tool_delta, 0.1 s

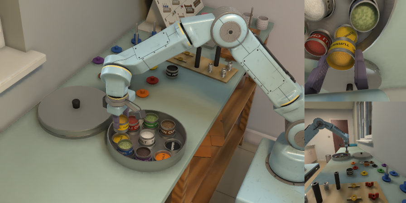R -65 831 1003, 0 100 0, -45 0 -89, 47. Camera 920, 3 59 80, 100 -5 0

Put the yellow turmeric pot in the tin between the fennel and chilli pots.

R500500511500500500490
